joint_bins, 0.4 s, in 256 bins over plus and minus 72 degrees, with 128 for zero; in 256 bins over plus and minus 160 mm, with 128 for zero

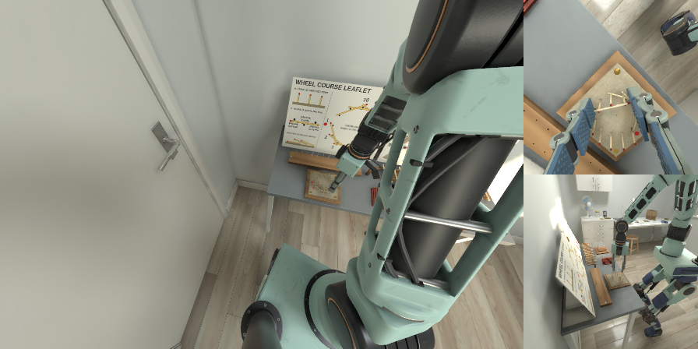R joints -41 25 -34 125 22 37 -84, 408 75 76, 0 -1 -100, -97 25 0, 46. Torso joints 327. Camera -19 168 650, 48 26 -84, 47 -88 0

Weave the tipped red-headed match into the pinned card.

132 133 132 129 132 123 124 76 128
